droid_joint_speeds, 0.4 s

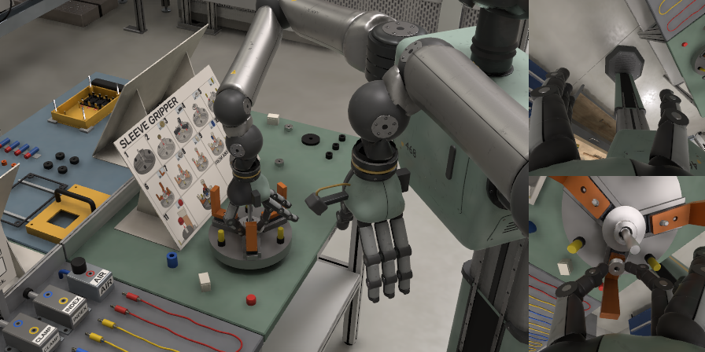R joints 90 77 -118 128 -70 -15 -44, 323 -362 102, -4 -1 -100, -100 -6 4, 21, tips 0 -21 144, 23 102 130, 0 18 146, -23 98 133. L joints 134 38 -87 140 -81 45 -73, 311 129 439, 0 0 -100, 0 -100 0, 126, tips 0 76 145, 23 -74 147, 0 -74 147, -23 -74 147. Torso joints 872. Base. Camera 694 789 1119, -27 -76 -59, -94 34 -1

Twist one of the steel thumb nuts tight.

[0.00, 0.06, 0.01, 0.00, 0.05, 0.04, 1.65, 0.97, 0.000, 0.015, -0.005, 0.000, -0.020, 0.014, 0.000, -0.022, -0.009, 0.000, -0.020, 0.018, 0.00, 0.00, 0.00, 0.00, 0.00, 0.00, -0.01, 0.00, 0.000, 0.000, 0.000, 0.000, 0.000, 0.000, 0.000, 0.000, 0.000, 0.000, 0.000, 0.000, -0.002, 0.000, 0.000, 0.000]
